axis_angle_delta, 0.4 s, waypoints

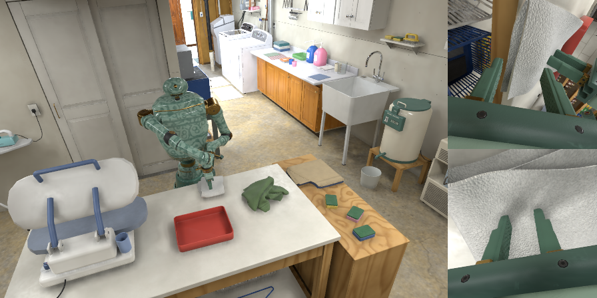R 553 85 31, 0 2 -100, -100 0 0, 30. L 405 125 21, 85 -18 -49, 50 2 86, 50. Base. Camera 2007 -99 1162, -84 17 -51, 25 97 -8

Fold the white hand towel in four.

right position: 0.0 0.0 -0.1
left position: 2.4 -0.3 -0.7; rotation: 0.54 -0.12 0.84 2.0
base: 0.0 0.0 0.0
